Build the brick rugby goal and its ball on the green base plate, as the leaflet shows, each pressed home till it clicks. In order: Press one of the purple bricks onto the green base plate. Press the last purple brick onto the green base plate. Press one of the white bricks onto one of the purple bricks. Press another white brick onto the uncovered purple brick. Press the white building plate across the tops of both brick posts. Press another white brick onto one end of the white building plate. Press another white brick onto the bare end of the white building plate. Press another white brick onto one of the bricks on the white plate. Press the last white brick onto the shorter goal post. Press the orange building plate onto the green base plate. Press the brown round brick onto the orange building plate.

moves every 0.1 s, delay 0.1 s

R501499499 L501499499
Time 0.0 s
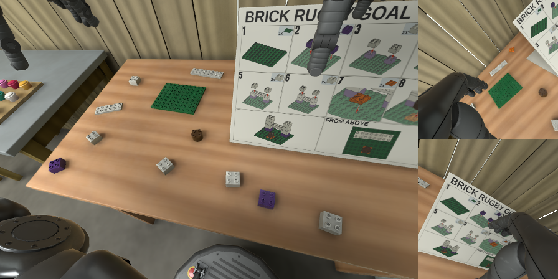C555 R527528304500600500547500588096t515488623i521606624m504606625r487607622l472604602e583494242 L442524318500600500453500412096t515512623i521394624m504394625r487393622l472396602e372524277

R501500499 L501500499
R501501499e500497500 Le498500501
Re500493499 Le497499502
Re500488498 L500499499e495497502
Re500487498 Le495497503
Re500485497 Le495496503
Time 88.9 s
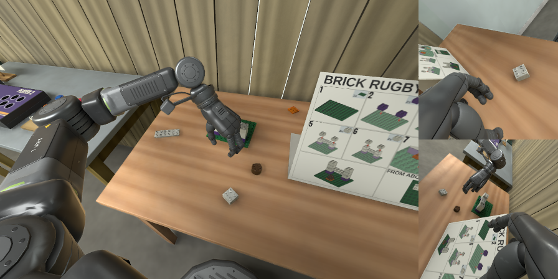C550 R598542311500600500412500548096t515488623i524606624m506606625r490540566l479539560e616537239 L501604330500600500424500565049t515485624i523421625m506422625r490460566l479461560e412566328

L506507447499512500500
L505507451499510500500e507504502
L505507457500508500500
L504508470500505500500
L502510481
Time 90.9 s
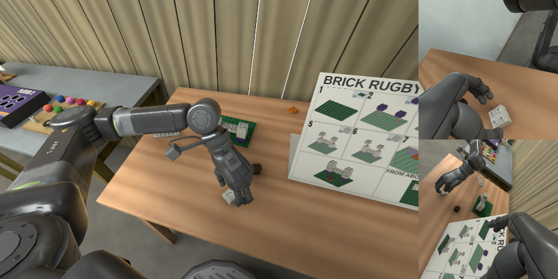C550 R598542311500600500412500548096t515488623i524606624m506606625r490540566l479539560e616537240 L504617303499600500438500579048t515485624i523421625m506422625r490460566l479461560e416574328

L499513499t501482497i500509499m500508498r500500498l500500498
L499506499t500497500i500501500m500501500r500500501l501500500
Lt501486497i499508499m500508499r500500499l500500498
Lt499508501i500498500m500498501r500500501l500500501
L500499499t500499501i500504500m500504501
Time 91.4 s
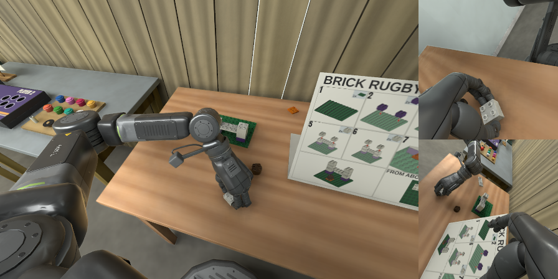C550 R598542311500600500412500548096t515488623i524606624m506606625r490540566l479539560e616537240 L504622303500600500438500579030t516473623i523428625m506428624r490460565l479461559e415575327

Lt500498500i500502500m500501500l500500501
Lt502479494i499510498m500510497r500500498l500500498
Lt504464485i498518495m500517493r500500497l501500497
Lt504463484i498520494m499519493
Li498521494m499519493r500500497l501499497
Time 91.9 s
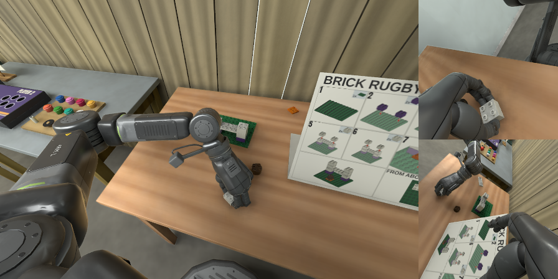C550 R598542311500600500412500548096t515488623i524606624m506606625r490540566l479539560e616537240 L504622303500600500438500579026t516471623i523430625m506430624r490460563l479461557e415575327

L500493500r500500497
L500484500l500500498
L499474508500498499500t503467486i499517495m500516494r500500497l500500498
L496469521500496500500t502471489i499515496m500513495l500500498
L495470535500493500500t502475491i499513497m500511496r500499497l500499498
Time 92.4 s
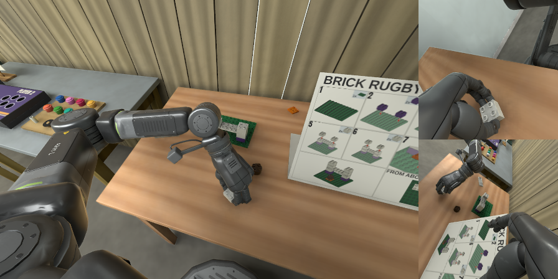C550 R598542311500600500412500548096t515488623i524606624m506606625r490540566l479539560e616537240 L504615306500600500437500578025t516472624i523431625m506431625r490460560l479460554e414572328

L494476546500491500500t501478493i499511497m500510497l500499498e494485501
L493482552500488500500t501481494i499510497m500509497e494487500
L493485555500486500500t501482494m500508497r499499499l500499499e496490500
L493487554501485500500t501483495i499508498l500499499e499492501
L493487554501485500500t502480494i499510498m499509497r499499499
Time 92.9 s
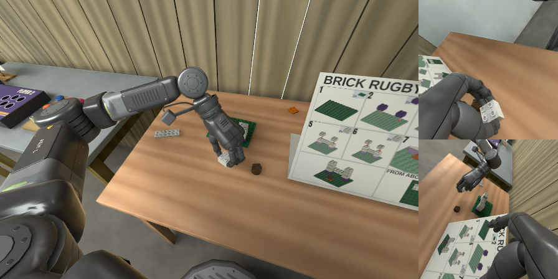C550 R598542311500600500412500548096t515488623i524606624m506606625r490540566l479539560e616537240 L502604330500600499423501564026t515472624i523431625m507431625r490459557l478459552e412566328

L493487554501486500500t503474491i499513497m499513496r500499499
L493487554500487500500t503471489i499515496m499514495r500498499
L494489552500489500500t503470488i498517495m499516494
L494493548501492501500t503471489i498516495
L496499538501495501500t503472490m500515495
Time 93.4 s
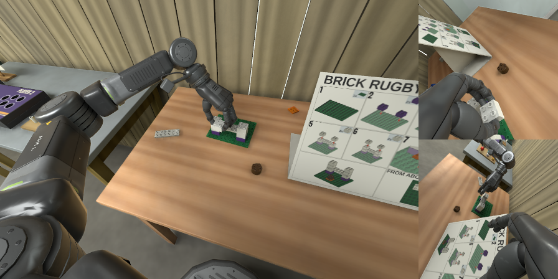C550 R598542311500600500412500548096t515488623i524606624m506606625r490540566l479539560e616537239 L499599355501600499411501546026t515472624i524431625m506431625r490457556l478458551e415564329

L497506523501497500500t503473490i499515496m500513495
L498508510501498500500t502475492i499513497m500512496
L499505503t502477492i499512497m499511496
Lt502479494i498511497m499510497
Lt502481494i499510497m500509497
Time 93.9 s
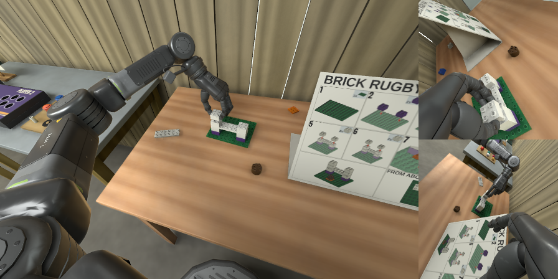C550 R598542311500600500412500548096t515488623i524606624m506606625r490540566l479539560e616537239 L497601367500600500409500541026t515472624i524432625m506431625r490457556l478458551e419564331

Lt502483495i499509497m500508497
Li499508498
Lt502481495i499510498m499509497
L500498498t502476492i498512497m499511496
Lt502474491i498514496m500513496
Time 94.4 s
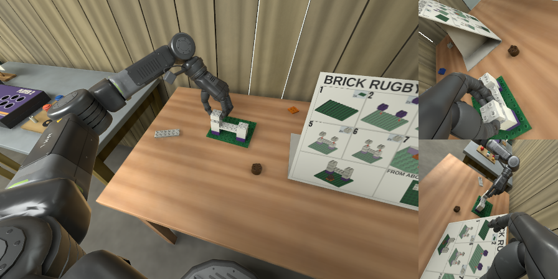C550 R598542311500600500412500548096t515488623i524606624m506606625r490540566l479539560e616537239 L498601367500600500409500541026t515473624i524431625m506431625r490457556l478458551e419564331

Lm500512496
Lt502476492i499513496
hold
hold
L499501499499500500500t502478493i499511497m499510496
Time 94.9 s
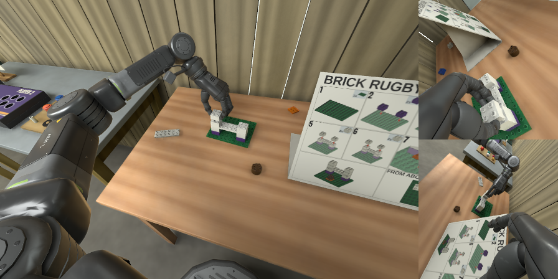C550 R598542311500600500412500548096t515488623i524606624m506606625r490540566l479539560e616537239 L498601367500600500409500541026t515473624i524432625m506432625r490457556l478458551e419564331

L499503500498500500500
L499503500t502479494m499510497
L500502499e501498501
L500501499t502478493
L499501499
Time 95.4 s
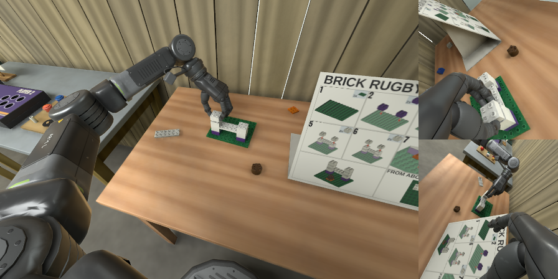C550 R598542311500600500412500548096t515488623i524606624m506606625r490540566l479539560e616537239 L497603367500600498409501541026t515473624i524432625m506432625r490457556l478458551e420564331

L499502499t502479494i499510498m500509497
L500504499t503475492i499512497m500511496
L500505499t504463484i498519494m500517493
L500508499t505461482i497520493m499519492
L500511499t505460481i497521493m499519492
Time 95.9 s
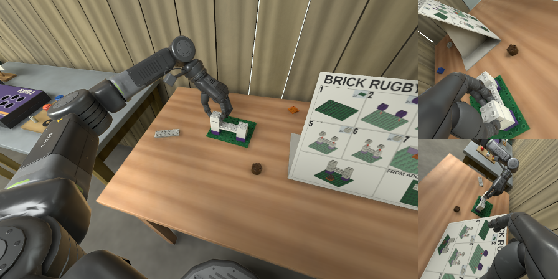C550 R598542311500600500412500548096t515488623i524606624m506606625r490540566l479539560e616537240 L497604368500600498409501541025t516472624i524432625m506432625r490457556l478458551e419565331

L500511499
hold
hold
L500510499
hold
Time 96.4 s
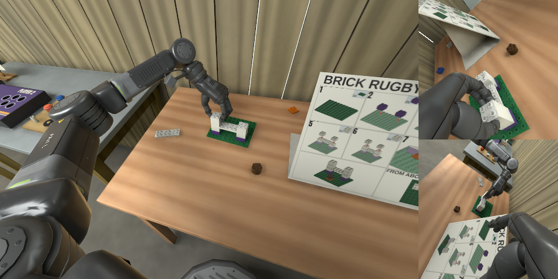C550 R598542312500600500412500548096t515488623i524606624m506606625r490540566l479539560e616537240 L497605368501600499409501541025t516472624i523432625m506432625r490457556l478458551e420565332

hold
L500504499
L500499499t503469488i498516496m500515495
L500499499t501489497i500505499m500505498
L500499498500500500500t500501500i500499500m499500500
Lt500501500m499499500
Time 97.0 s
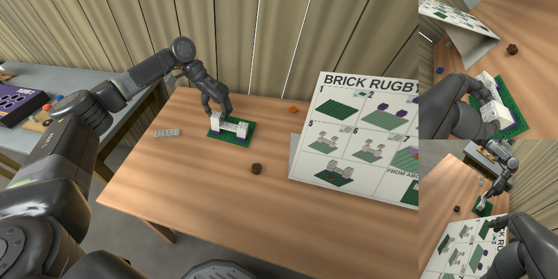C550 R598542311500600500412500548096t515488623i524606624m506606625r490540566l479539560e616536239 L497604367500600498409501542027t516474624i524431625m506431625r490457556l478458551e419565331

Lt500501500i500498500m500498500
Lt500501500i500498500m500498500
Lt500506500i500494500m500494500r500501501l500501501
Lt500508500m500495500r500500503
Lt500505500i500497500m501497500r500501505l501502505
Li500501500m501500500r500503505l501501504
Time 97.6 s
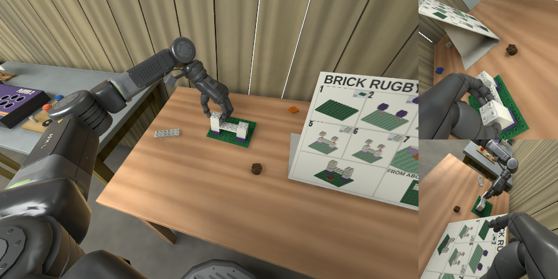C550 R598542311500600500412500548096t515488623i524606624m506606625r490540566l479539560e616536239 L497604367500600498409501541041t515481624i523425625m506425625r490457558l478459552e419565331

L500497499t500503500i500498500m501498500r500502506l501502504
L500492499t500504500i500496500m500496500l501502503
L500485499r500500504l501501503
L500479499501500500500l500500502
L500477499
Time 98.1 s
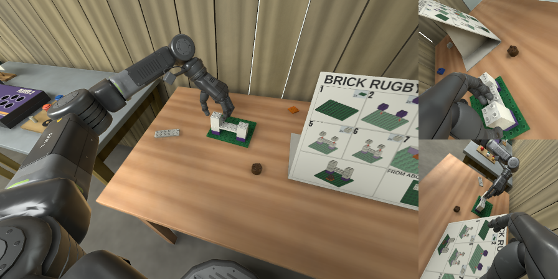C550 R598542311500600500412500548096t515488623i524606624m506606625r490540566l479539560e616536239 L497600367500600498409501541048t515485624i523422625m506421625r490460565l479462558e419563331

L500479499501500500500l500499501
L500484499501500500500
L500491499
hold
hold
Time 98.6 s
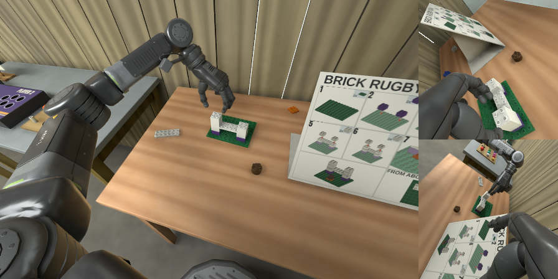C550 R598542311500600500412500548096t515488623i524606624m506606625r490540566l479539560e616536239 L497593367500600500409500541049t515485624i523421625m506421625r490460566l479461559e420561331

hold
B501497501
B504490504
B508479509
L503498498 B512467513
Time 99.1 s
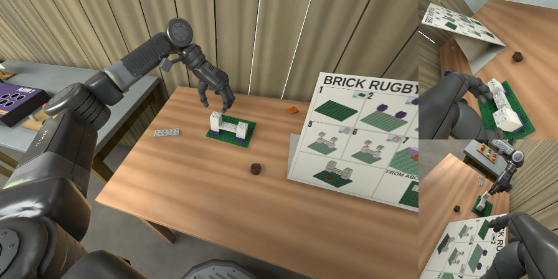C550 R598542311501600500412500548096t515488623i524606624m506606625r490540566l479539560e616537239 L498593367501600500409501541049t515485624i523421625m506421625r490460566l479461559e420561332

R505501498500500501500 L504498498 B516457517
B519450519
B522445522
B523441524
B524440525
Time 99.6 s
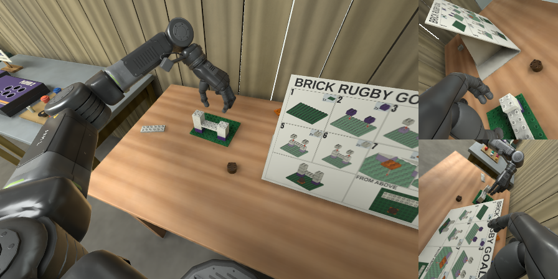C550 R598542311500600500412500548096t515488623i524606624m506606625r490540566l479539560e616537240 L497593367500600500409500541049t515485624i523421625m506421625r490460566l479461559e420561332

B523440524
B522443522
B520448520
B517455518
B514464515
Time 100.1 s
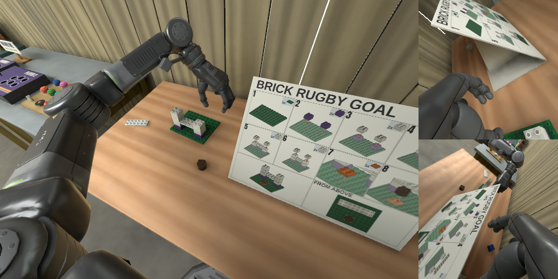C550 R598542311499600500412499548096t515488623i524606624m506606625r490540566l479539560e615537240 L497593367500600500409500541049t515485624i523421625m506421625r490460566l479461559e419561332

B510474511
B506485506
hold
hold
R503502504 B500500500
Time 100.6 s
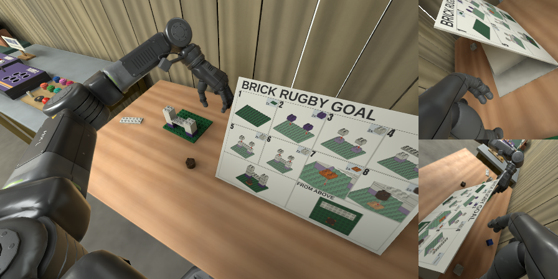C550 R597542311500600500412500548096t515488623i524606624m506606625r490540566l479539560e615536239 L497593367500600500409500541049t515485624i523421625m506421625r490460566l479461559e419561331

R513508510
R523517517500499500500
R526522520500498500500
R524530520500497500500
R520538517500496499500
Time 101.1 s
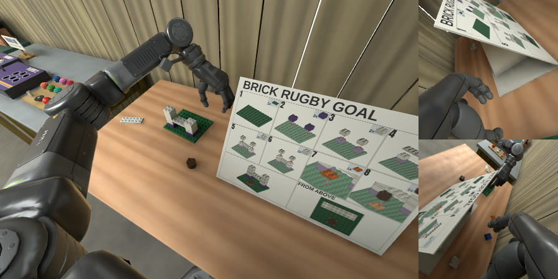C550 R606549318499600500411499546096t515488623i524606624m506606625r490540566l479539560e613537244 L497593367500600500409500541049t515485624i523421625m506421625r490460566l479461559e420561331

R514545512500496499500
R508548507501496499500
R504550503501496500500e504525499
R502550501500496500500e503525497
R500550501500497500500e503524498
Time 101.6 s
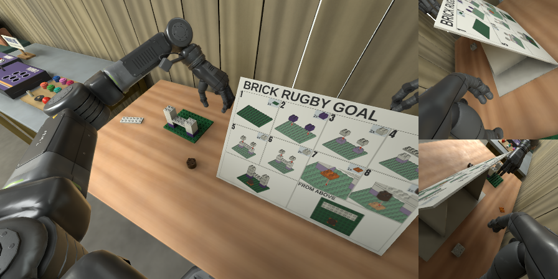C550 R612573323500600500408500540096t515488623i524606624m506606625r490540566l479539560e611547249 L497593367500600500409500541049t515485624i523421625m506421625r490460566l479461559e420561331

R498551501500498500500
R495549502
R491548503
R488544503
R487536503
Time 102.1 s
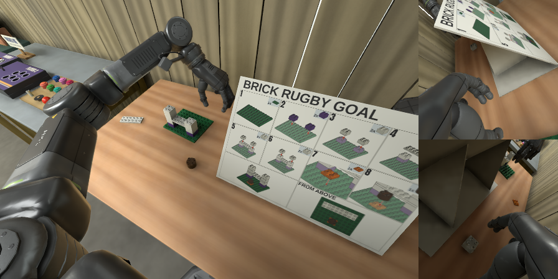C550 R609601325500600499407500537096t515488623i524606624m506606625r490540566l479539560e612562247 L497592367500600500409500541049t515485624i523421625m506421625r490460566l479461559e419561331

R488527503
R491518502
R495509501
hold
hold
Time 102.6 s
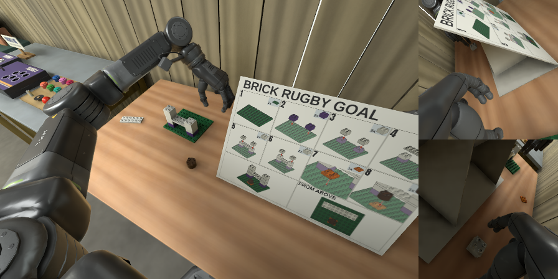C550 R605610327500600500407500537096t515488623i524606624m506606625r490540566l479539560e611567247 L497593367500600500409500541049t515485624i523421625m506421625r490460566l479461559e419561331

hold
hold
hold
R500498498
hold
R500498499
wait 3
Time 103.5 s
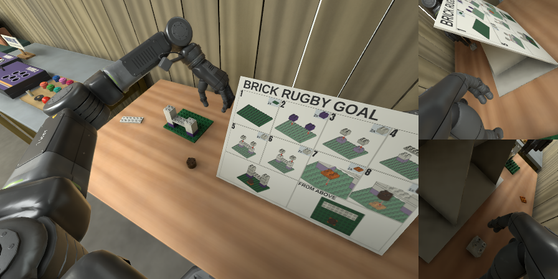C550 R606610327500600500407500538096t515488623i524606624m506606625r490540566l479539560e611567247 L497593367500600500409500541049t515485624i523421625m506421625r490460566l479461559e420561331

R498505499t500505501i500495501m500494500
R496510499500502500500t500511501i500489501m500489500
R495515499500504499500t500511501i500488501m500488500e501506495
R495516499501506499500t500506500i500495500m500495500
R496517499501505500500
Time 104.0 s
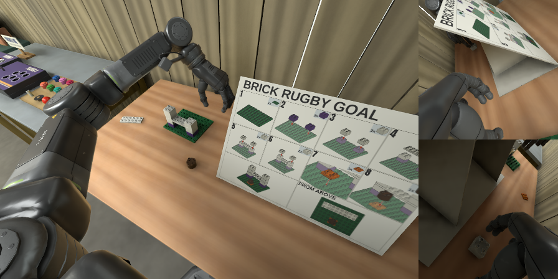C550 R604615327501600500409501542081t515499624i523594625m506595625r490540566l479539560e612570245 L497593367500600500409500541049t515485624i523421625m506421625r490460566l479461559e420561331

R497515499500504500500t500510501i500495500m500495500r500500499l500500499
R498511499t500502500i500498500m500498500r499500500l500499500
R498507499500501500500t500509501i500497501m500496500r500500499l500500499
R499503499t500497500i500501500m500501500r500500501l500500501
hold
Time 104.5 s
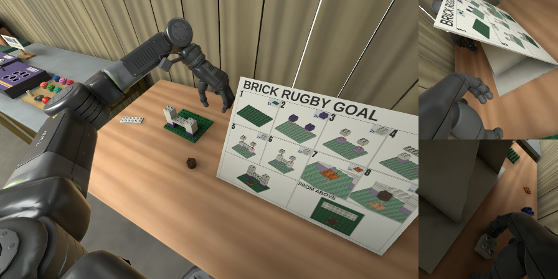C550 R603621327501600500411501545072t515505625i523592626m506592625r490540566l479539559e612573244 L497593367500600500409500541049t515485624i523421625m506421625r490460566l479461559e420561331

Rm500501500
Rt500500499i500499500m500497500
Rt500507500i500494500m500491500
Rt500510500i500489500m500488500l500500499
Rt500512500i500489500m500488500
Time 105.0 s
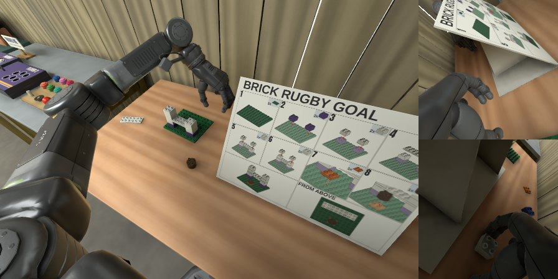C550 R603621327501600500411501545068t515505625i523589626m506587625r490540567l479539560e612573244 L497593367500600500409500541049t515485624i523421625m506421625r490460566l479461559e420561331

Ri500491500m500495500
Rt500503500m500496500
Rt500502500
Rt500507499i500496499m500494499r500500499
Rt500501500i500497500m500498500
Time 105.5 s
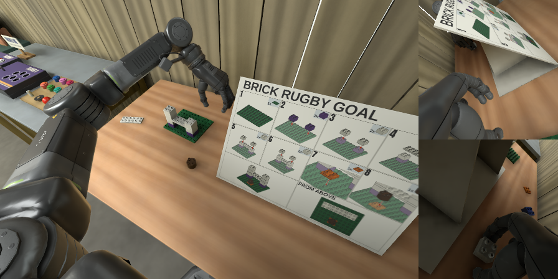C550 R603621327501600500411501545046t515516624i523577625m506577625r490540566l478539559e612573244 L497593367500600500409500541049t515485624i523421625m506421625r490460566l479461559e420561331

Rt500505500i500492500m500493500
Rt500508500i500491500m500496500
Rt500510500i500495500m500495500
Rt500504500i500496500m500495500
Rt500499500i501500500
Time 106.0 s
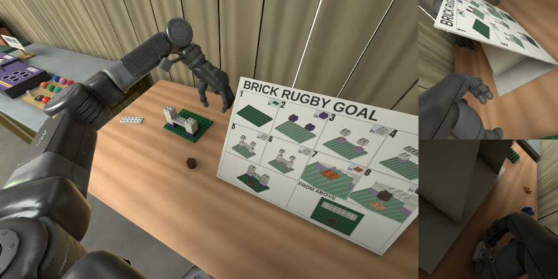C550 R603621327501600500411501545030t515525625i524569626m506570625r490540566l478539559e612573244 L497593367500600500409500541049t515485624i523421625m506421625r490460566l479461559e420561331

Rt501508498i500494499m500496499
Rt502526492i498488496m500491496r500500498l501500498
R500498499t504539484i497482494m499485493r500500497
R502491499t504536485l501501497
R505482498t504534486i498481494m499484494r500500497
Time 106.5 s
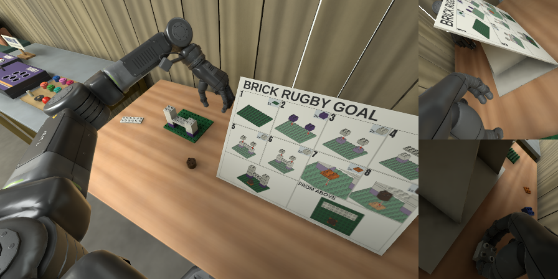C550 R603621327501600500411501545026t515527624i523567625m506568625r490540564l479539557e612573244 L497593367500600500409500541049t515485624i523421625m506421625r490460566l479461559e420561331

R512473496t503532487m500485494r500500497l500500498
R518467495t503529489i499483495m500487495l500500498
R520461495t502524492i499486496m500489496r500500497l500500498
R518456495t502519494i499489497m499491497l500501498
R513452495t501515496i498491498m499493498r500501497l500501498e502473504
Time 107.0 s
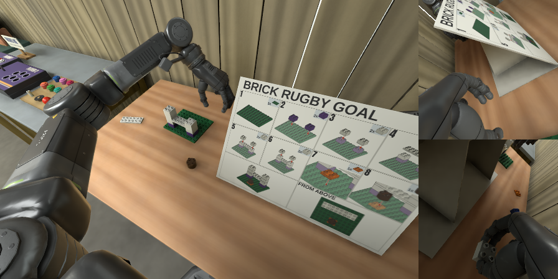C550 R611603325500600500411500545026t515527624i524567625m507568625r490540560l479540554e614564244 L497593367500600500409500541049t515485624i523421625m506421625r490460566l479461559e420561331

R508450496t501513497i499492498m499494498l500501498e500472505
R503449497t501512497i499493498m500495498r500501498l500501498e498473506
R500449498t501515496i499492498m500494498e495474508
R499450498t502519495i499490498m500493498r499501499e494473508
R499449497t502523493i498488497m500490497
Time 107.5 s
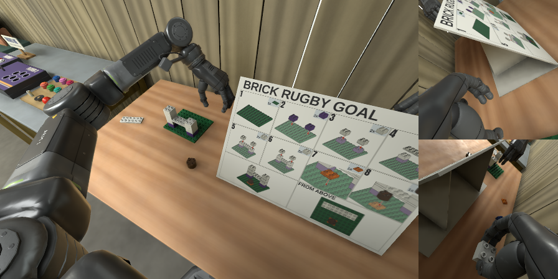C550 R613578324500600500411500545027t515526624i524567625m506568625r490541557l478542551e613550246 L497593367500600500409500541049t515485624i523421625m506421625r490460566l479461559e420561331

R498450496t503525492i498486496m500489496r500502499
R497449496500501500500t502524492
R493451494500502500500t502523493
R489452491500502500500t502522494i499487497m499490497
R482456486500502500500
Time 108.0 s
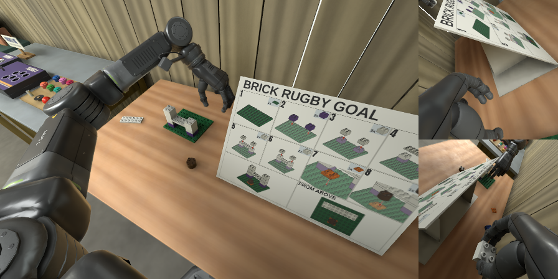C550 R611553322500600500412500547026t515526624i524567625m507568625r490543556l478542551e610537249 L497593367500600500409500541049t515485624i523421625m506421625r490460566l479461559e420561331

R476462482500503500500t502520494i499489497m499491497e506488486
R474473479500503500500t502517495i498491497m499493497e511495482
R474482478500502500500t502514497i499492498m499494498
R479493482t502512497i499493498m500495498
R484496487t502513497i499492498
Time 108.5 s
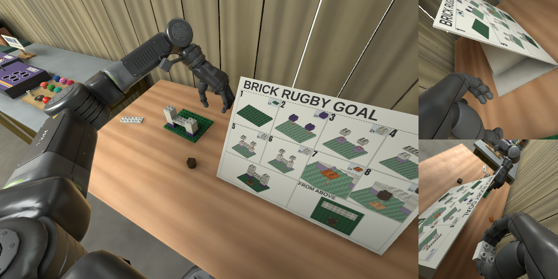C550 R600541314501600500414501550027t515526624i524567626m506568625r490543556l478542551e614534242 L497593367500600500409500541049t515485624i523421625m506421625r490460566l479461559e420561332

R491499492
Rt501515496m500494498
hold
Rt502516496i499491498
hold
Rt502517496m499493498 B500503499
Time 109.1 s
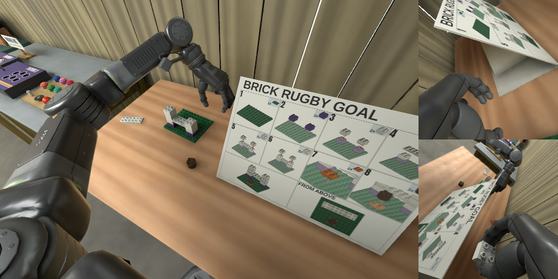C550 R596541311501600500414501550027t515526624i524567626m507568625r490543556l478542551e615536240 L497593367500600500409500541049t515485624i523421625m506421625r490460566l479461559e420561331

B500513497
Rt502516496 B499526495
Rt502515496m500494498 B499539492
Rt501514497i499492498 B499549490
Rt501513497m500495498 B500555488
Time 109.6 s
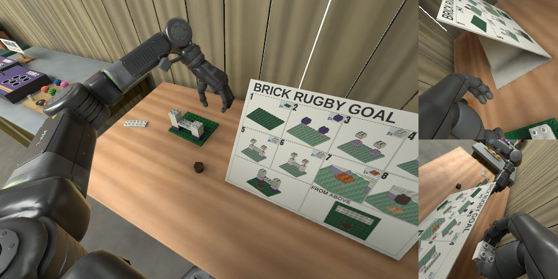C550 R596540312500600500414500550027t515526624i524567626m506568625r490543556l478542551e614536241 L496593367500600500409500541049t515485624i523421625m506421625r490460566l479461559e419561332

Rt501512497 B499557488
Ri499493498 B499556488
Rt501512497 B499551489
Rt501513497 B500542491
Rt502515496i499492498 B500531494
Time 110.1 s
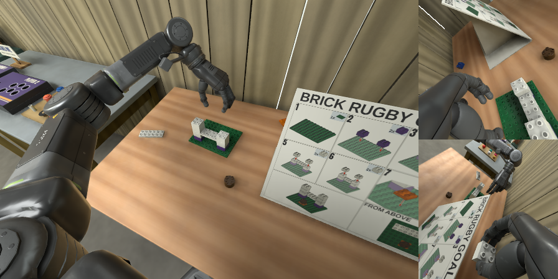C550 R597540311501600500414501550027t515525624i524567626m506568625r490543556l478542551e617536239 L498593367500600500409501541049t515485624i523421625m506421625r490460566l479461559e421561331

Rt502516496i499491498m499494499 B500518496
Rt502517495m499494498
hold
Rt502515496
hold
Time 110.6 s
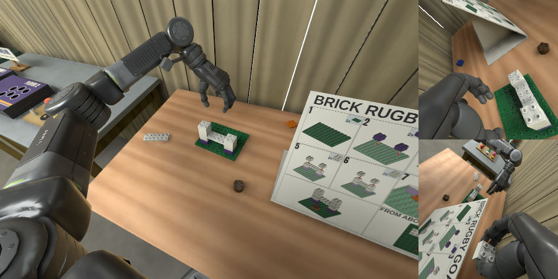C550 R597541311500600500414500550027t515526624i524567626m506568625r490543556l478542551e615536240 L497592367500600500409500542049t515485624i523421625m506421625r490460566l479461559e419561332

hold
hold
hold
hold
hold
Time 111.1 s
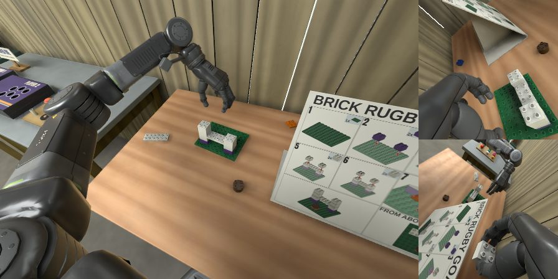C550 R596541311501600500414501550027t516526624i524567626m506568625r490543556l478542551e615536240 L497593367500600500409500541049t515485624i523421625m506421625r490460566l479461559e420561331

Lt500502501i500497501m500503499
Lt500509501i498489501m499516491
Lt500518501i495481501m499531473
Lt500523499i494480499m500531457
Lt500519498i494484497m501519463
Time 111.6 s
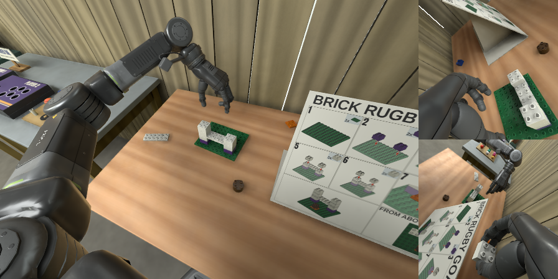C550 R596541311501600500414501550027t516526624i524567626m506568625r490543556l478542551e615536240 L497593367500600500409500541057t515498626i520406627m504445608r490460566l479461559e420561331

Lm501506476
Rt500515496m500494498 Lm500502492
Lm500500495
hold
R499494499 L505499502500499500500
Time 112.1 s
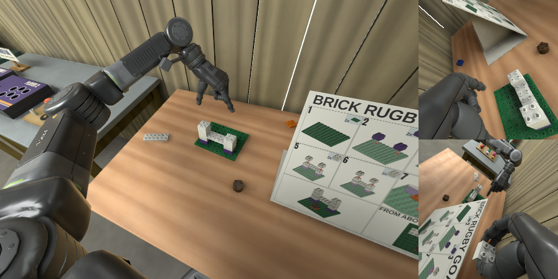C550 R596541311501600500414501550027t515526624i524567626m506568625r490543556l478542551e615536240 L497593367500600500409500541072t515512623i516394624m506457575r490460566l479461559e420561331

R497489498 L511499507500498500500
R489490496500504500500 L519499512500495500500
R480497493500509500500 L525499515501491500500
R472506491500514500500 L527498516501490500500
R467512489500518500500 L526498516501490500500
